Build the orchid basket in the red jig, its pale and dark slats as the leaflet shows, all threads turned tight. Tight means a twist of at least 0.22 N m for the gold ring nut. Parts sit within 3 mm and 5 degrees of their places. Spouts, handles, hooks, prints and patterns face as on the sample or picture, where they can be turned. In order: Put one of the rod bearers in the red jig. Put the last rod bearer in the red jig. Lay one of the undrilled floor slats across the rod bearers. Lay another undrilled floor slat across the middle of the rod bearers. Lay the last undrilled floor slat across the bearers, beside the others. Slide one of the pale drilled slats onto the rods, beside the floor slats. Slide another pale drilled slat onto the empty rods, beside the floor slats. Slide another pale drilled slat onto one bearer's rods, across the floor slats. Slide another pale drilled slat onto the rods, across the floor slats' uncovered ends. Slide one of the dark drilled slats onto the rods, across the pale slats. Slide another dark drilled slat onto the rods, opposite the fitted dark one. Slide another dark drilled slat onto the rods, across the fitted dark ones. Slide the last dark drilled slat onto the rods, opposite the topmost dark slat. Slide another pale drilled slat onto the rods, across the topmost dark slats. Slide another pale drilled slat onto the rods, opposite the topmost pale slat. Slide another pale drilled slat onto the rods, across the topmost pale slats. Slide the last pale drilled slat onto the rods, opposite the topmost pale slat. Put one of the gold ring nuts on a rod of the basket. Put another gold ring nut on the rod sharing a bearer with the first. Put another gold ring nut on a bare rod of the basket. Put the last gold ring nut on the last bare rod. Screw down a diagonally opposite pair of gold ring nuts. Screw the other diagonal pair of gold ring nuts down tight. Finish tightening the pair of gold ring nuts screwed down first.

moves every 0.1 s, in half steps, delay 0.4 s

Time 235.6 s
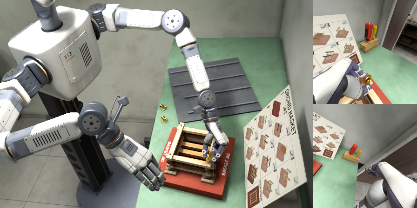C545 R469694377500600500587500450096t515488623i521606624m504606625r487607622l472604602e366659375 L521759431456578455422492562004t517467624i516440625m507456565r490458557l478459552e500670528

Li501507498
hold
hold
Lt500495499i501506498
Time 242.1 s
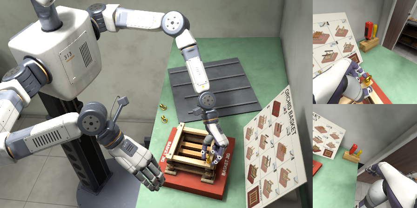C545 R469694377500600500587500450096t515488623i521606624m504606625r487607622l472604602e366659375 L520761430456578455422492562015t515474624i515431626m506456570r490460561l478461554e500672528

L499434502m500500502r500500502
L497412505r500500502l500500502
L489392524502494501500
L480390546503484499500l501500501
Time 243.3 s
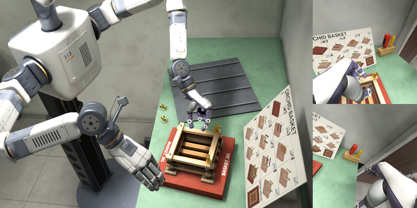C545 R469694377500600500587500450096t515488623i521606624m504606625r487607622l472604602e366659375 L511734453480581445403492524015t515475624i515432626m506457574r490460566l479460559e500643548

L448500618559436522500e501514475
L450500619565444531500e494486471
L452502615569454540500e495486481
L451502617571462548500e499494495
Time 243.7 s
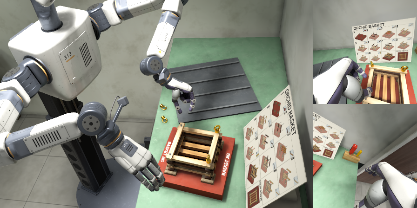C545 R469694377500600500587500450096t515488623i521606624m504606625r487607622l472604602e366659375 L501734476505593463405494470015t515475624i515432626m506457574r490460566l479460559e503651554

L451504620570470554500e500494504
L452506627567478560500e500500512
L450508630555486553500e505514535
L448512634540492539500
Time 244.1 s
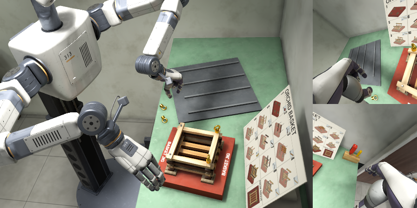C545 R469694377500600500587500450096t515488623i521606624m504606625r487607622l472604602e366659375 L492734498495600500421496439015t515475624i515432626m506457574r490460566l479460559e502651551

L452544615522496522500
L465592584
L477632551e512592503
L489648526502500501500e510606483
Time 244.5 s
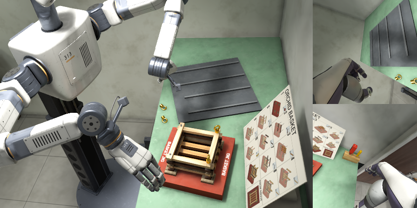C545 R469694377500600500587500450096t515488623i521606624m504606625r487607622l472604602e366659375 L480734527456581539433500426015t515475624i515432626m506457574r490460566l479460559e503651554

L495650513e503606467
L498648508e497604466
L497630505e489604482
L497612505e485596494
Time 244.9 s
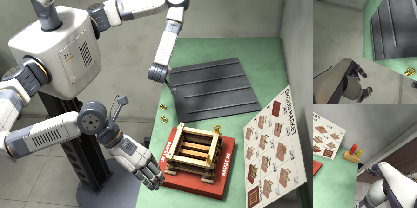C545 R469694377500600500587500450096t515488623i521606624m504606625r487607622l472604602e366659375 L473752542450575544434500425015t515475624i515432626m506457574r490460566l479460559e505662561

L498582503e486572501
L502554501e487552506
L501530498e491534511
hold
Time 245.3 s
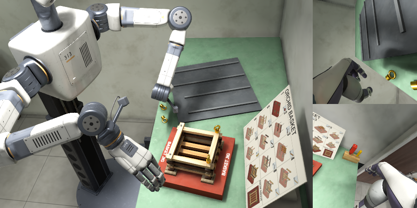C545 R469694377500600500587500450096t515488623i521606624m504606625r487607622l472604602e366659375 L472780544450574545434500425015t515475624i515432626m506457574r490460566l479460559e504683556

hold
L500500500
hold
L500502500498502499500
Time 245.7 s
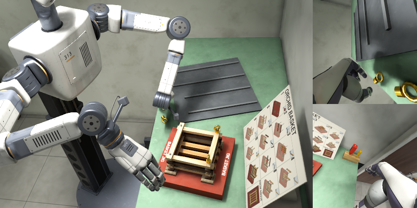C545 R469694377500600500587500450096t515488623i521606624m504606625r487607622l472604602e366659375 L472790544450575544434500425015t515475624i515432626m506457574r490460566l479460559e502695557

L500508500498506496500
L500516500496510495500
L499528502496510495500
L499532502495508497500t500495500i500506500e492524502
L500530500e491526504
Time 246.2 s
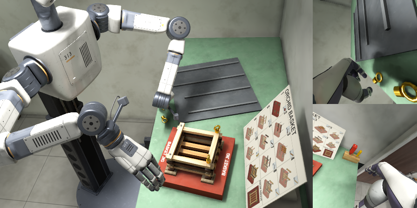C545 R469694377500600500587500450096t515488623i521606624m504606625r487607622l472604602e366659375 L472790544451575544433500426015t515475624i515432626m506457574r490460566l479460559e502695557

L502522501i501506500
L502514501t500496500i501506500
Lt500496500i501506500
Lt499499500i500506500
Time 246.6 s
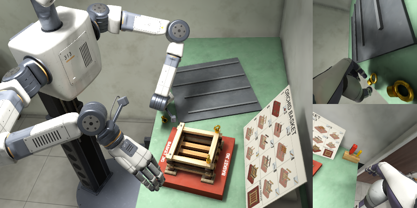C545 R469694377500600500587500450096t515488623i521606624m504606625r487607622l472604602e366659375 L472795544456578545429500430012t515472624i515434626m506457574r490460566l479460559e501698556

Lt500497499i500505498
Lt501492497i502510496m500500497r500500498l500500498
Lt501489497i502509496r500500497
Lt501493498i501505498m500500497l500500497
